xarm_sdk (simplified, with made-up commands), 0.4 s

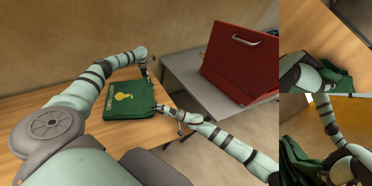R 384 143 74, -8 82 -56, -6 56 83, 0, tips 14 35 103, 17 48 105, 4 47 105. L 566 290 74, -48 -66 -58, -34 -47 82, 2, tips 13 -28 105, 19 -42 105, 3 -43 106. Base. Head 33 44. Camera 132 46 556, 50 39 -77, 54 -84 -7
right.set_servo_cartesian([384.5, 142.5, 73.6, 124.1, 0.4, -174.3])
right.set_gripper_position(0)
right.move_thumb(13.7, 34.9, 102.6)
right.move_index(17.1, 47.7, 105.0)
right.move_middle(3.5, 47.1, 104.6)
left.set_servo_cartesian([566.2, 290.0, 73.5, 125.3, 0.1, -36.3])
left.set_gripper_position(19)
left.move_thumb(13.0, -28.1, 105.0)
left.move_index(18.6, -41.8, 105.4)
left.move_middle(2.8, -43.1, 105.7)
base.move(0.0, 0.0, 0.0)
head.move(33.0, 44.0)

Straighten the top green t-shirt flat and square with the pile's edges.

right.set_servo_cartesian([380.1, 136.8, 81.9, 124.3, 0.3, -176.7])
right.move_thumb(15.5, 53.3, 94.0)
right.move_index(16.7, 32.9, 98.7)
right.move_middle(3.7, 40.2, 101.5)
left.set_servo_cartesian([567.7, 292.0, 81.3, 125.2, 0.1, -35.9])
left.set_gripper_position(0)
left.move_thumb(15.7, -55.5, 92.8)
left.move_index(15.4, -24.3, 96.5)
left.move_middle(3.9, -34.3, 101.1)
head.move(32.9, 44.0)
